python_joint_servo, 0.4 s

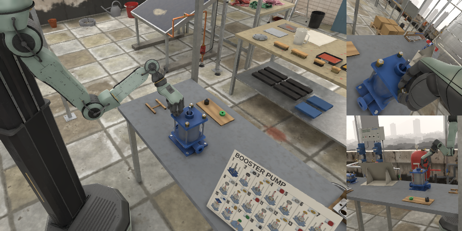R joints -47 18 101 -34 -99 54, 527 332 212, 0 0 -100, 95 -30 0, 8, tips 19 43 148, 31 72 149, 7 69 149, -13 48 75. Torso joints 822. Base. Camera 850 -625 1049, -25 72 -65, 95 33 0
arm.servo_j([-0.825, 0.310, 1.761, -0.587, -1.732, 0.935])
arm.gripper.move(0.008)
arm.move_thumb(0.019, 0.043, 0.148)
arm.move_index(0.031, 0.072, 0.149)
arm.move_middle(0.007, 0.069, 0.149)
arm.move_ring(-0.013, 0.048, 0.075)
torso.move(0.822)
base.move(0.000, 0.000, 0.000)

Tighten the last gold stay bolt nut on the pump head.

arm.servo_j([-0.860, 0.426, 1.583, -0.699, -1.930, 1.313])
arm.gripper.move(0.000)
arm.move_thumb(0.023, 0.075, 0.134)
arm.move_index(0.028, 0.055, 0.143)
arm.move_middle(0.007, 0.056, 0.142)
arm.move_ring(-0.013, 0.049, 0.071)
